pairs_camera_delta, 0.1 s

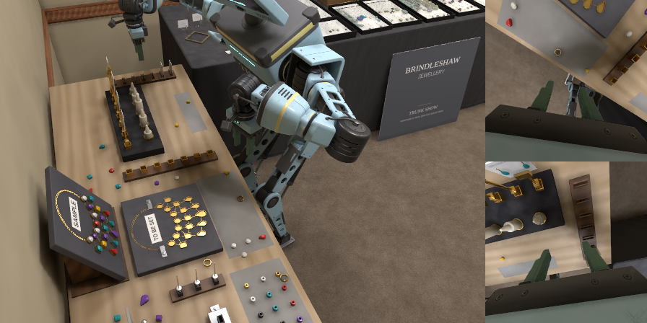R -423 -443 1720, -1 73 68, -35 -64 68, 61. L 2 -47 1296, -1 73 69, -66 -53 54, 48. Base. Camera 1033, 2 -73 -68

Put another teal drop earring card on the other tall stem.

R: position x=+24 y=-6 z=+47 rotation rx=+0.2 ry=+0.0 rz=+0.0 | L: position x=+0 y=+0 z=+0 | base forward=+0 left=+0 turn_left=+0.0
